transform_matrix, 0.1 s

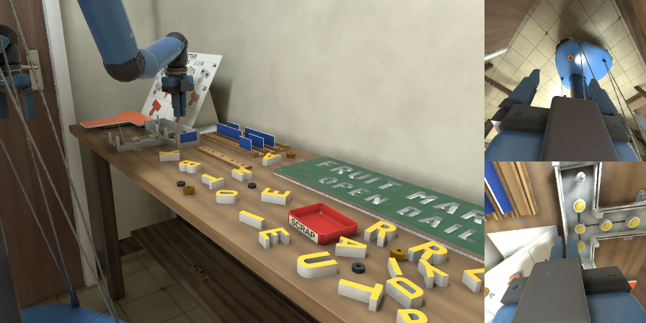R 551 -136 80, 0 0 -100, -90 44 0, 9. L 229 231 106, 0 0 -100, 10 -100 0, 94. Base. Camera -595 -892 360, 86 40 -32, 41 -91 -1
right matrix: -0.443 -0.896 0.002 0.551 -0.896 0.443 -0.002 -0.136 0.001 -0.002 -1.000 0.080; gripper: 0.009
left matrix: 0.995 0.096 -0.003 0.229 0.096 -0.995 0.001 0.231 -0.003 -0.001 -1.000 0.106; gripper: 0.094
base: 0.000 0.000 0.000

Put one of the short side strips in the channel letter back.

right matrix: -0.196 -0.981 0.002 0.550 -0.981 0.196 -0.001 -0.145 0.001 -0.002 -1.000 0.094; gripper: 0.012
